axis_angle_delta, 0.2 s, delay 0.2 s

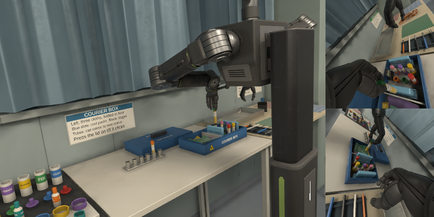R 301 -398 205, 0 1 -100, 70 72 0, 32, tips 13 17 105, 18 62 105, 4 62 105, -11 62 102, -23 63 92. L 351 -136 196, 0 0 -100, -63 78 0, 10, tips 12 -27 104, 17 -49 105, 4 -52 105, -10 -45 102, -23 -47 92. Base. Camera -464 921 473, 76 -63 -19, -65 -75 -10

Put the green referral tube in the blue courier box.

right position: 0.0 0.0 0.0; gripper: 3.2; thumb: 0.0 0.0 0.0; index: 0.0 0.0 0.0; middle: 0.0 0.0 0.0; ring: 0.0 0.0 0.0; little: 0.0 0.0 0.0
left position: -0.5 -5.7 -4.7; rotation: -0.48 -0.04 -0.88 1.0; gripper: 0.0; thumb: 0.1 -1.3 -0.4; index: 0.0 0.8 -0.3; middle: 0.0 0.6 -0.2; ring: 0.0 0.1 0.0; little: 0.0 0.0 0.0
base: 0.0 0.0 0.0
